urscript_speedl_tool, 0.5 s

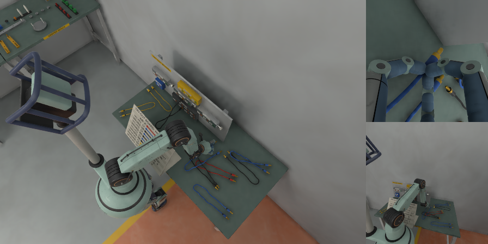R 173 1480 518, 58 70 41, 79 -36 -50, 2, tips 0 -10 134, 5 3 131, -9 7 134. Base. Camera 2278, -2 90 43, 100 2 0

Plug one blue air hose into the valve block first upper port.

speedl(in_tool([0.013, 0.007, -0.055, 0.08, -0.01, 0.10]), a=5)
rq_move(255)
set_thumb([0.000, 0.004, -0.002])
set_index([-0.005, -0.002, -0.003])
set_middle([0.004, -0.003, -0.003])
set_base([0.000, 0.000, 0.000])
